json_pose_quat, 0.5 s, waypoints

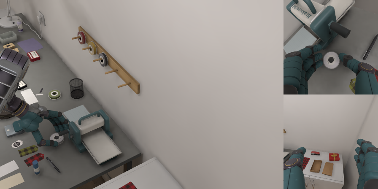R 624 81 576, 60 77 -22, 80 -60 7, 202, tips 0 -119 232, 37 116 235, 0 116 235, -37 116 235. L -5 912 42, 60 16 -78, -5 -97 -23, 65, tips 0 47 231, 37 -47 234, 0 -47 234, -37 -47 234. Camera 632 -354 1539, -11 74 -66, 98 19 4
{"right": {"position": [0.624, 0.081, 0.576], "rotation": [0.251, -0.690, -0.369, -0.570], "gripper": 0.202, "thumb": [0.000, -0.119, 0.232], "index": [0.037, 0.116, 0.235], "middle": [0.000, 0.116, 0.235], "ring": [-0.037, 0.116, 0.235]}, "left": {"position": [-0.005, 0.912, 0.042], "rotation": [0.104, -0.942, 0.060, -0.314], "gripper": 0.065, "thumb": [0.000, 0.047, 0.231], "index": [0.037, -0.047, 0.234], "middle": [0.000, -0.047, 0.234], "ring": [-0.037, -0.047, 0.234]}}

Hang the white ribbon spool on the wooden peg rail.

{"left": {"position": [-0.005, 0.912, 0.038], "gripper": 0.057, "thumb": [0.000, 0.046, 0.232], "index": [0.037, -0.041, 0.234], "middle": [0.000, -0.041, 0.234], "ring": [-0.037, -0.045, 0.235]}}
